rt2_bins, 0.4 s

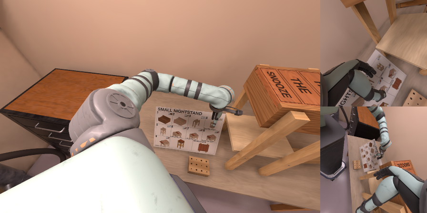R 431 -131 1345, -4 -35 -94, 14 92 -35, 81, tips 13 -10 104, 18 89 104, 3 89 105. L 466 215 1046, -21 -26 -94, -81 -50 32, 46, tips 13 -10 104, 18 -69 105, 4 -69 105. Base. Head 56 49. Camera 38 65 1577, 36 55 -75, 83 -55 0

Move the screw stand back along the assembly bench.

0 128 128 128 128 128 128 0 128 128 128 128 128 128 128 128 128 104 61 109 117 83 133 110 128 128 128 128 128 128 128 128 128 128 128 128 128 128
